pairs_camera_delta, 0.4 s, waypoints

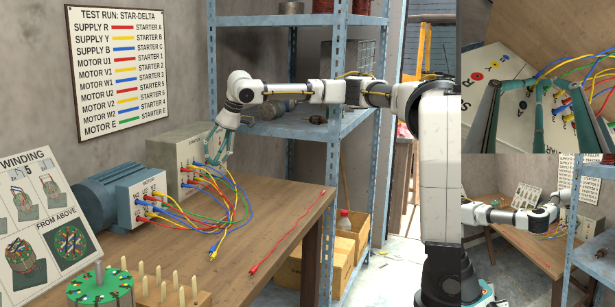R -57 31 1530, -31 86 41, -33 31 -89, 3, tips 0 -13 197, 5 4 196, -2 4 197. Base. Camera 533, -1 -96 -27

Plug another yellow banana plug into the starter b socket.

position x=-12 y=-1 z=+3 rotation rx=+0.2 ry=-0.2 rz=+0.2 grip=+45 thumb thumb_x=+0 thumb_y=+32 thumb_z=-14 index index_x=-34 index_y=-23 index_z=-21 middle middle_x=+34 middle_y=-27 middle_z=-24 | base forward=+0 left=+0 turn_left=+0.0
